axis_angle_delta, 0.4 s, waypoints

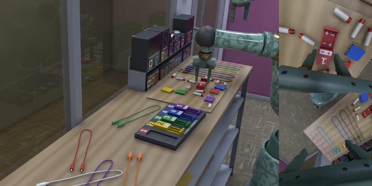R 479 -185 1109, 0 0 -100, 19 98 0, 110. L 475 171 846, 0 0 -100, -95 -31 0, 50. Base. Camera -379 1810 1555, 56 -73 -40, -78 -62 4

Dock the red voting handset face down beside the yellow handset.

right position: 0.0 0.0 0.0
left position: 0.1 0.0 -1.2; rotation: -0.98 0.18 -0.04 0.5
base: 0.0 0.0 0.0
